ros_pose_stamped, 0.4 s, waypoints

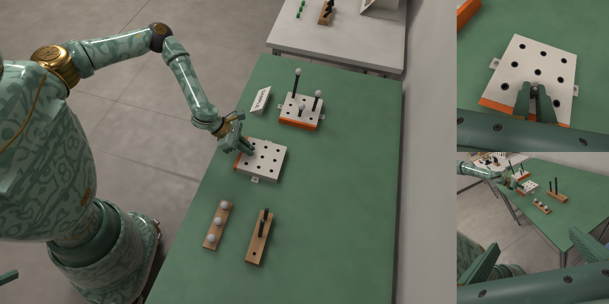R 278 -317 296, 52 70 -49, 80 -60 -3, 110. L 626 263 45, 72 -3 -69, -5 -100 0, 11. Base. Camera 669 -350 907, -11 56 -82, 99 17 -1
right_pose: {position: {x: 0.2779, y: -0.3167, z: 0.2965}, orientation: {x: -0.775, y: -0.379, z: -0.447, w: 0.236}}
right_gripper: {position: 0.1100}
left_pose: {position: {x: 0.6259, y: 0.2632, z: 0.0448}, orientation: {x: 0.919, y: -0.022, z: 0.393, w: 0.009}}
left_gripper: {position: 0.0106}
base: {forward: 0.0000, left: 0.0000, turn_left: 0.000}

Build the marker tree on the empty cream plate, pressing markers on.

right_pose: {position: {x: 0.2781, y: -0.3168, z: 0.2964}, orientation: {x: -0.775, y: -0.379, z: -0.447, w: 0.236}}
left_pose: {position: {x: 0.6241, y: 0.2634, z: 0.0454}, orientation: {x: 0.920, y: -0.021, z: 0.391, w: 0.012}}
left_gripper: {position: 0.0216}
base: {forward: -0.0001, left: -0.0002, turn_left: 0.000}
